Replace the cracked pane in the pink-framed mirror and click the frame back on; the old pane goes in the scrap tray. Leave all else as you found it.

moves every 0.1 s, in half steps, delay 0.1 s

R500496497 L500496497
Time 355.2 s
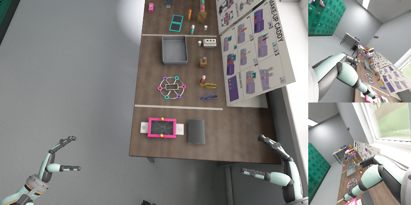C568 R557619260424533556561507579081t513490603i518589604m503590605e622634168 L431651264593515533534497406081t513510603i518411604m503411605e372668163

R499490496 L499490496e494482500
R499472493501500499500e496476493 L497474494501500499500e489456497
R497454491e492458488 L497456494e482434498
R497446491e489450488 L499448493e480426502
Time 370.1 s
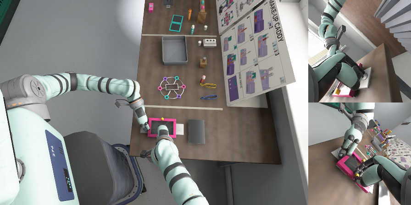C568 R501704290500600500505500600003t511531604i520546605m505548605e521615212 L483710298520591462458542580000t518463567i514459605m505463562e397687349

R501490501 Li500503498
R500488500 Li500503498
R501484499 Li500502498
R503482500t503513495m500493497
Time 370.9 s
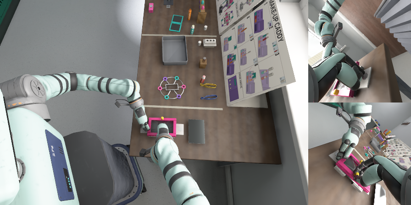C568 R501700290501600500505500600000t513534603i522548606m504544604e520611212 L483710298520591462458542580000t518463567i514459605m505463562e396687349

R501496499t501511496i496487495m500497499 L500522497i500501499
R504486499t501510497m500499500 L500512497i500500499
R510476496t500508497i496488495 L500498497i500500499
R529472492504500499500t500506498i496488496m500499500 L497476497504502502500i500500499
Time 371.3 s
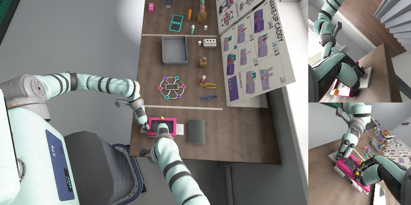C568 R501699290500600500505500600000t513534603i522549607m505543604e520610212 L483710298519591463458542581000t518463567i514459605m505463562e397686349

R548474490507500496500t500505498m500501500 L494456497506504500500i500500499
R567478489511500495500t500502499i496490497m500503501 L510456496513514502500i500499500
R580478488513500493500 L530468497521528505500i500499500
R597482486514500492500t501504499i497492497m501500500 L548478499527536508500i500499500
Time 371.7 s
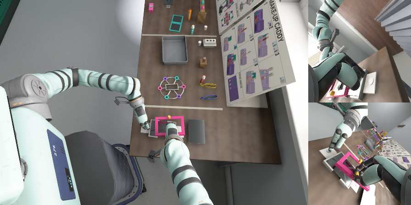C568 R512694289503600505505495600000t513533603i522548607m505543604e520605207 L483703298516593467462537585000t518463567i515461604m505463562e401682354

R611482486516502491500 L555486497529540508500i500499500
R618482485516502491500t501506498 L554492496531542507500i500499500e621452491
R616484484517500489500i497491497 L550494497530540505500i499500500e610454479
R614484484517500489500t500507498 L537500498525530504500i499498501e581464478
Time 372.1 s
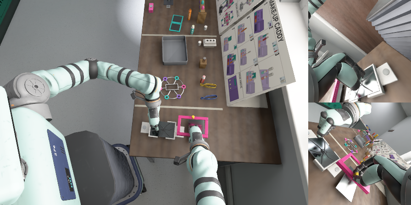C568 R536690287509598516504483599000t514532604i522548607m505542603e520603202 L495701299504599485488515598000t518463567i515462604m505463562e427672356

R609486485516500491500t499506498 L524504499517520503500i500499501
R599490489516500491500 L511502500508510500500i500498501
R587492490513502490500
R571494491510502493500 L496500498500500500500
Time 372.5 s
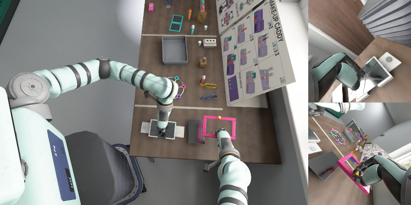C568 R561688284515595528502471596000t514533603i522549607m505542603e521608204 L501702299500600498505502600000t518463567i515461604m505463562e439666353

R557498493509500495500
R541502494507502496500 L499498499
R527502497504502496500
R513500499
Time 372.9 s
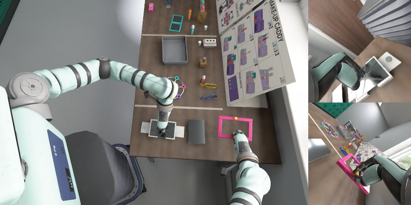C568 R575687283519592534502465594000t514533603i522549607m505542603e521615206 L501702299500600498505502600000t518463567i515460605m505463562e440666353

R500498500501500499500
R496498498t499503499i498492497m500502501
hold
hold
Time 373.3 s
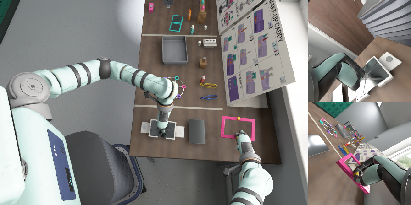C568 R577688283520591535501464593000t514533603i522549607m505542603e521617207 L501702299500600498505502600000t518463567i515460605m505463562e440666353

Ri497493498
R494498500
hold
R494496500
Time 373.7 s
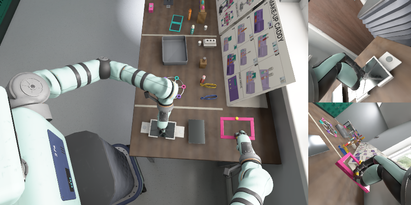C568 R577688283520591535501464593001t513533603i522549607m505543604e521617207 L501702299500600498505502600000t518463567i515460605m505463562e440666353

hold
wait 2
Lt500500502i499498501m500500501
Lt499501513i499486503m500499510
Lt497515531i500469503m499488529
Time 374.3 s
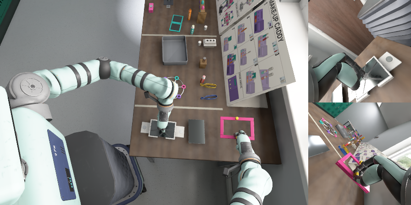C568 R577688283520591535501464593001t513533603i522549607m505543604e521617207 L501702299500600498505502600000t518463568i515459605m505463562e440666353

Lt495538534i502460500m498469539
Lt496543523i503463497m499452531
Lt498533508i503476496m500463515
Lt499518499i502487497m500478502
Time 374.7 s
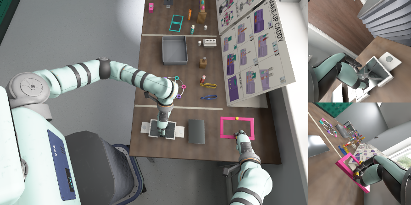C568 R577688283520591535501464593001t513533603i522549607m505543604e521617207 L501702299500600498505502600050t513492604i515424608m503437603e440666353

Lm500488499
Lm500493500
hold
L499504499500504500500t500498500i500502500m500502500
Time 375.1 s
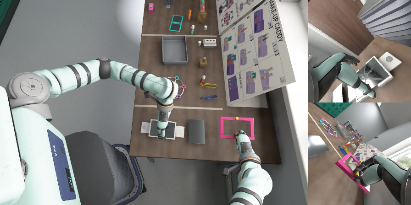C568 R577688283520591535501464593001t513533603i522549607m505543604e521617207 L501702299500600498505502600081t513510603i517412605m503412605e440666353

L499514496500508500500t500493502i500504501m500505500
L500520494500510500500t500497501i500501500m500499500
L502522496501508499500i501498499m500501500
L500520497501504499500t500501500
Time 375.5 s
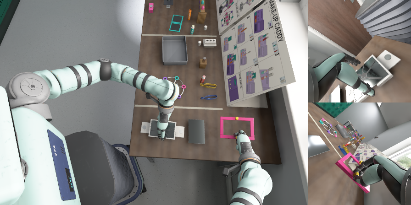C568 R577688283520591535501464593001t513533603i522549607m505543604e521617207 L501705298499600498510502599078t513506605i517418606m503414605e440667351

L499516499500502500500
R496496498 L499508501
hold
Li500495499
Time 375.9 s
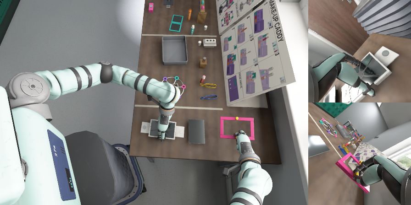C568 R577688283520591535501464593001t513533603i522549607m505543604e521617207 L501709298499600498512502599079t513507604i518417606m504414605e441669350

L499498499i500495498
Li500498499
Lt500495500i500504500m500505500
Li500507500
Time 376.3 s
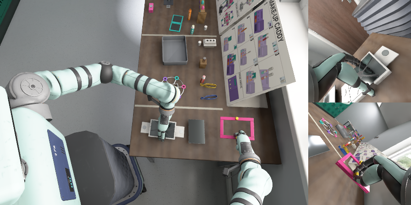C568 R577688283520591535501464593001t513533603i522549607m505543604e521617207 L502709298499600498512502599080t513507604i518414605m504414605e441669349

Lt500495500i500506500m500505500
Lt500496500i500505500m500505500
Lt500501500i500501500m500505500
Lt500499500i500502500m500501500
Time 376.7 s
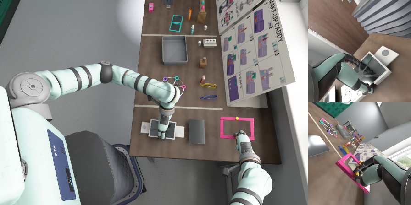C568 R577688283520591535501464593001t513533603i522549607m505543604e521617207 L502709298499600498512502599069t513502604i518420605m504420605e441669349

Lt500494501i500505501
Lt500492501
L497490500t500492501m500501500
L497478500m500502500
L501466510499494496500
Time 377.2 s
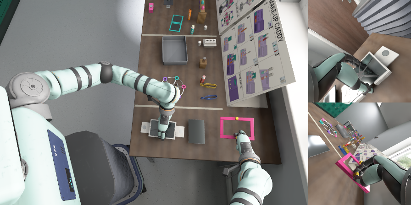C568 R577688283520591535501464593001t513533603i522549607m505543604e521617207 L502709298499600498512502599069t513502605i518421605m504420605e441668350

L503462527498486489500
L504464548495476483500
L509470568492464477500
L512476582489458474500
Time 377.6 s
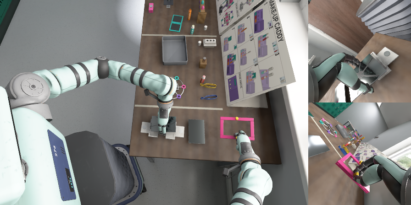C568 R577688283520591535501464593001t513533603i522549607m505543604e522617207 L503701304508600497502503600069t513502605i518421605m504420605e436667355

L513480587487456474500
L514486591484454477500e430528508
L514488597482452478500e436530500
L514490599482452481500
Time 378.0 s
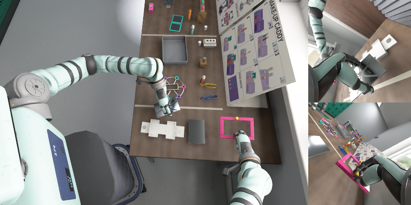C568 R577688283520591535501464593001t513533603i522549607m505543604e521617207 L507697323528596493470516594069t513502605i518421605m504420605e420671360

L515492604481450485500
L517494608479450492500
L517494611479450501500
L518494612481448509500
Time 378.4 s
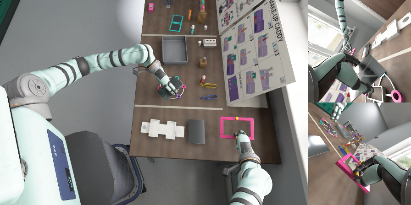C568 R577688283520591535501464593001t513533603i522549607m505543604e521617207 L511696346540591491441533573069t513502605i518421605m504420605e410675361

L518496612484450515500
L517496611487450521500
L515496607491452528500
L515498601495454530500
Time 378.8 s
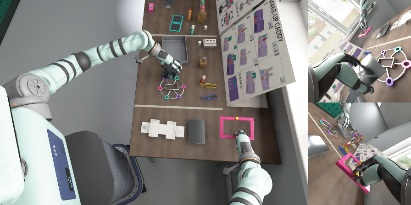C568 R577688283520591535501464593001t513533603i522549607m505543604e521617207 L515695372533594493415533541069t513502605i518421605m504420605e412669365

L514500591498458530500
L512500577502464528500
L509500563504470524500
L506502547504476519500
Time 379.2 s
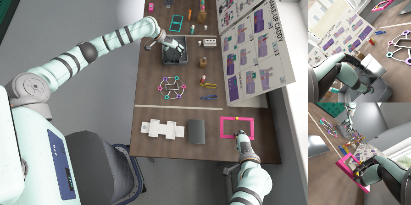C568 R577688283520591535501464593001t513533603i522549607m505543604e521617207 L517696393513599497402513511069t513502605i518421605m504420605e422659368

L503504533502484514500
L502504517504490510500
hold
L499496499
